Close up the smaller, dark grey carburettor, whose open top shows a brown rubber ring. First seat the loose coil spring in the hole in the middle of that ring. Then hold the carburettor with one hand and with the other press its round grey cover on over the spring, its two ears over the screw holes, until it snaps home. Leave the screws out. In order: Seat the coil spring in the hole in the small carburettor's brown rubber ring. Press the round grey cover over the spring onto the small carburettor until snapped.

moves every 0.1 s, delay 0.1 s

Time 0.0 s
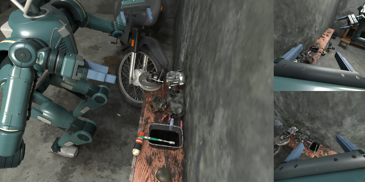C546 R480586354591540511529457414110e404626314 L500592451520527406402506481110e468643533

hold
R502503499 L501502499501500499500
R504508497501500501490 L501505497502501499500
R509516493502500503500 L502511493505503497500
R514525489502500505484 L504517489508505495500
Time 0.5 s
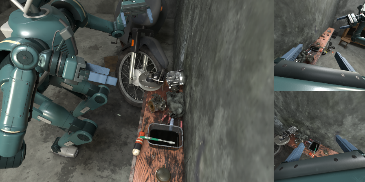C546 R481589353591541511529458414102e404628314 L501594450519529406402508483110e468643532

R519534485503500507500 L506524486512506493500
R522540483504500509490 L506527484514507492500
R523544482504500509500 L507530482514508492500
R523545482504500509489 L508530482514508492497
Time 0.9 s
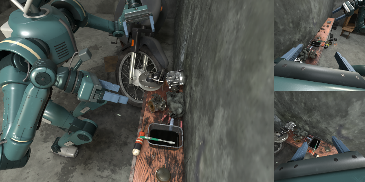C546 R489603347586550514534466412081e403635317 L503604444514543411402520494110e470642530

R521547483504500509500e499517509 L508530483515508492500
R519548486504499510487e500516509 L507529483515508491500
R516550488505499510500 L508530483515508491500
R514551490505500510487 L508530483515508491500
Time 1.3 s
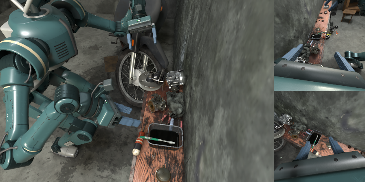C546 R497623340578560518539476411060e402642320 L506616437511559420406532511107e474639526

R512552491504500510500 L508530483515508491500
R512552492504500510487 L508530483514508491500e508496481
R511551492505500510500 L508529483514508492500
R511550493505500510492 L508530483515508492500
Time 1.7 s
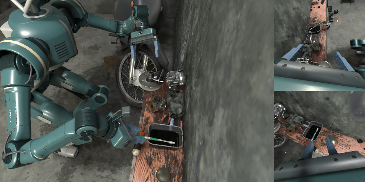C546 R503645336568569523542489410038e402647323 L510629430510574433413539529107e477636519

R510544493504500509500e509509508 L509529484515508491500
R508536495503500507500 L509529484515508491497
R505524496502500505500 L509528484514508491500
R503513498 L509528484514508491497
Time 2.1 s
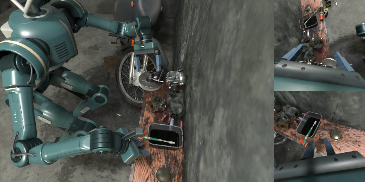C546 R507662334560575527543499410032e405650326 L513641423513585449422541548104e480634511

R502505499500500501500 L510528484514507491500
L510528484515507491500
L509527484515508491500
L509528484515508491500
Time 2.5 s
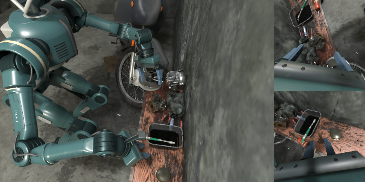C546 R507664333558576528543500410032e406651327 L518653416520592466434538564104e482631502

L509525485513508492500
L508522486512507493500
L506516490509505494500
L504511493506503496500
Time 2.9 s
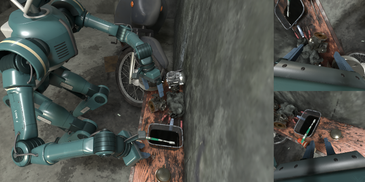C546 R507664333558576528543500410032e406651327 L521663410527594481445531578104e483628491

L503506497
L501502498501501499500
L500501500
hold
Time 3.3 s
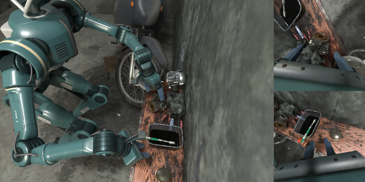C546 R507664333558576528543500410032e406651327 L522666408530594484448530580104e482627487

hold
L500501500
R503502501 L502504500
R507505503 L504508500
R512510505 L508514499e497507496
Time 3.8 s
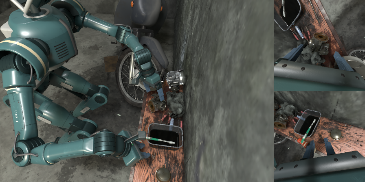C546 R508664334558576528543500410032e406651327 L522666408530594484448530580104e482628487

R516514506 L511520499e496509495
R518517507 L511524498e495510495
R517517507500500500491 L510524497500500499493
R513515506 L508521497
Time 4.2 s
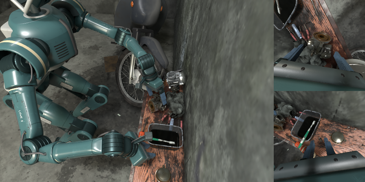C546 R514670336558576528543500410032e411653330 L526674408530594484448530580104e481631485

R510512505 L506517498499500500491
R506508503 L504512498499500500500
R503504502 L502507498
R501501500 L501503499
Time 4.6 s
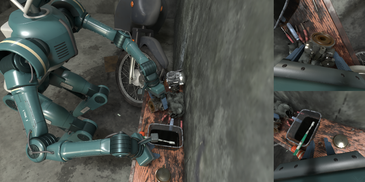C546 R518675338558576528543500410032e415654332 L529681407530594483448531580094e479633483

hold
R500500500
R500500500500500500486 L500500500500500500460
L500500500500500500460
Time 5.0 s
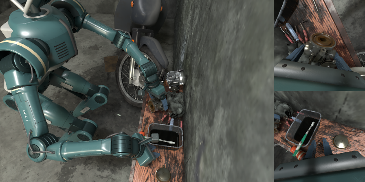C546 R519675338558576528543500410023e415654333 L529682407530594483448531580094e479633483

L500500500500500500460
L500500500500500500460
L499500500500500500490
R500500500500500500495 L499500500500500500490
R500500500500500500504 L500500500500500500490
hold
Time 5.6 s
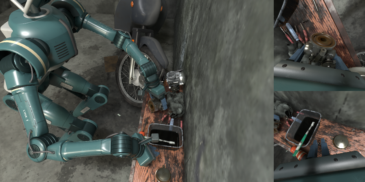C546 R519675338558576528543500410013e415654333 L529682407530594483448531580083e479633483

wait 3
R499497500 L500496500
R499492499 L500492500
R497482497500501500500 L500482500499500501500
R495473495 L499474499499499502500
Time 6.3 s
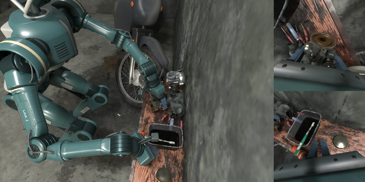C546 R518673338558576528543500410013e415654332 L529680407530594483448531580083e479633483

R491465497500502500500 L498467498497498503500
R489461500501504500500e499492493 L495466495495498505500
R489460507502506500500 L491472493493497508500
R489462511502508500500 L486480489492496510500
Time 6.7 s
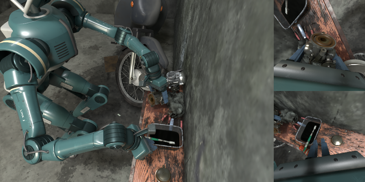C546 R514658337560576526539501408013e414650329 L528668406525595479444531577083e481628483

R489463514502509500500 L482487486490495512500
R489463516503509501500 L480490484488495514500
R490463516503509501500 L480492483488494515500
R489463516503509500500e512492500 L480491483488494515500
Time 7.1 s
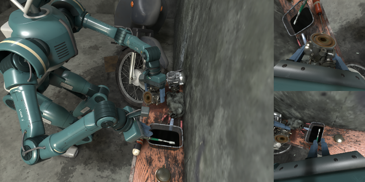C546 R510643343562576520526504404013e415647327 L520663400509594466433531568083e481628483

R488464516503509500500e513493501 L479491483488494515500
R488466517503509500500e515491501 L479492483487495515500
R486470520503511500500e512488499 L479492483487495514500
R484474523503513500500e507483494 L480492483488494514500
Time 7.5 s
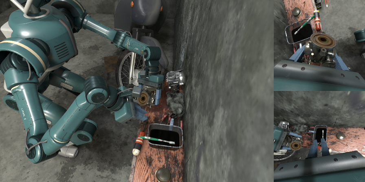C546 R505628350565575515513508401013e420643327 L512660392493587451422526557083e479632482

R482479525504515500500e503478489 L480493483488494515500
R481484526505515500500e503476489 L480494483488494515500
R480485528505516501500e509475492 L480494484487494515500
R479485528505516501500e514473496 L480493483487495514500
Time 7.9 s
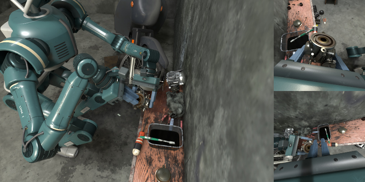C546 R498620361567574505492514401013e422635323 L503657385480574436413517546083e476639481

R481488526504515501500e515474497 L481495484488495514500
R484492523504514500500e515475500 L482494484489495514500
R490500518504511500500e510481501 L485494487490495512500
R497509513503508500500e504488500 L488495490492496509500
